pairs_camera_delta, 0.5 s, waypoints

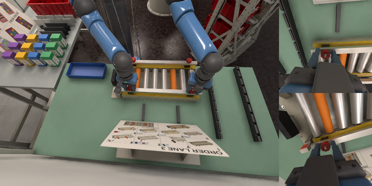R -53 -27 702, 6 43 90, 98 16 -15, 41. L 281 -12 672, 6 43 90, -95 -26 19, 41. Base. Camera 730, -6 -43 -90

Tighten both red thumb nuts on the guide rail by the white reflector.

R: position x=+0 y=+0 z=+1 rotation rx=-1.1 ry=-8.1 rz=-16.7 grip=-9 | L: position x=+0 y=+0 z=+0 grip=-9 | base forward=+0 left=+0 turn_left=+0.0
